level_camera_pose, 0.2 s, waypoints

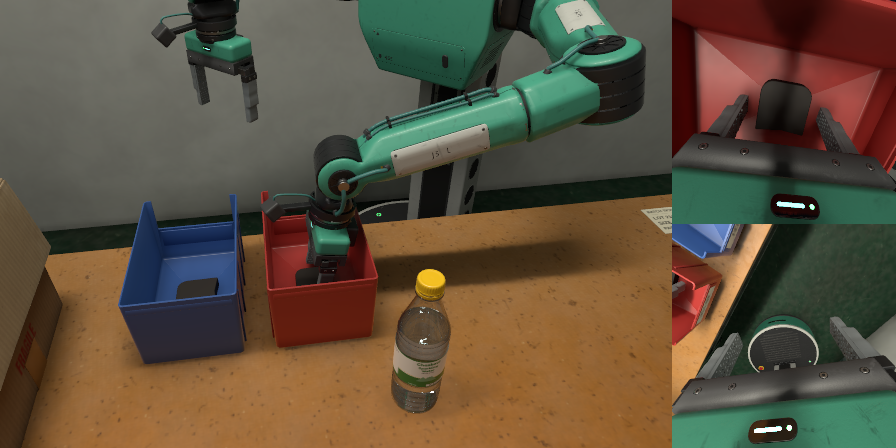R -194 389 842, 0 100 0, -81 0 59, 110. L -34 580 607, -18 98 -2, -16 -1 99, 86. Camera 607, 0 61 79, 100 1 0
R451597460500600500419500559110 L491645402482598498484499599086

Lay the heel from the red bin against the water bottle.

R452597461 L491646402
